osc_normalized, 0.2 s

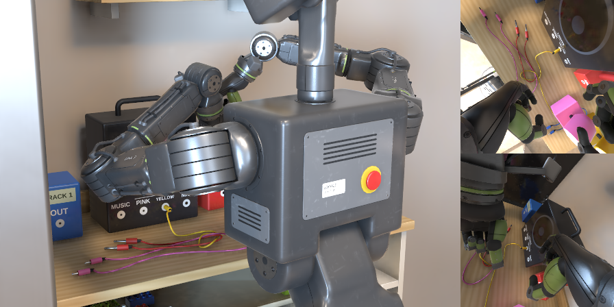R 516 -137 259, 0 -2 -100, 64 77 -2, 33, tips 15 14 109, 15 80 109, 6 44 74, -9 40 66, -21 39 59. L 444 -112 217, 14 -84 -52, -11 -54 84, 13, tips 17 -27 106, 17 -67 108, 6 -44 74, -10 -40 66, -21 -39 60. Base. Camera -863 791 627, 80 -55 -25, -57 -82 0

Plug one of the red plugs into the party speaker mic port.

[0.000, 0.004, 0.000, -0.004, 0.000, 0.000, 0.31, 0.000, 0.000, 0.000, 0.000, 0.000, 0.000, 0.000, 0.000, 0.000, 0.000, 0.000, 0.000, 0.000, 0.000, 0.000, 0.000, 0.004, 0.000, -0.004, 0.000, 0.000, 0.72, 0.000, 0.000, 0.000, 0.000, 0.000, 0.000, 0.000, 0.000, 0.000, 0.000, 0.000, 0.000, 0.000, 0.000, 0.000, 0.028, 0.184, 0.000]
